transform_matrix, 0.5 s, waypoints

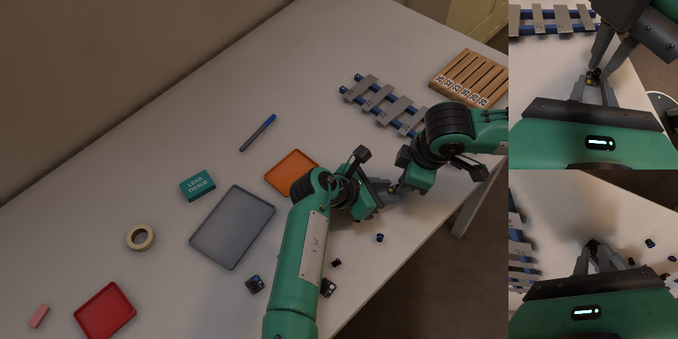R 624 -262 36, 20 11 -97, -52 86 -1, 18. L 640 -240 17, -26 -77 -58, -95 32 0, 31. Camera 360 204 870, 51 -26 -82, -62 -77 -13
right matrix: -0.835 -0.515 0.195 0.624 -0.503 0.857 0.111 -0.262 -0.225 -0.006 -0.974 0.036; gripper: 0.018
left matrix: -0.184 -0.947 -0.263 0.640 -0.554 0.321 -0.768 -0.240 0.812 0.004 -0.584 0.017; gripper: 0.031

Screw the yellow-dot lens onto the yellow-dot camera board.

right matrix: -0.856 -0.516 0.014 0.630 -0.516 0.856 -0.011 -0.259 -0.007 -0.017 -1.000 0.038
left matrix: -0.186 -0.947 -0.261 0.640 -0.554 0.321 -0.768 -0.240 0.812 0.002 -0.584 0.017; gripper: 0.023
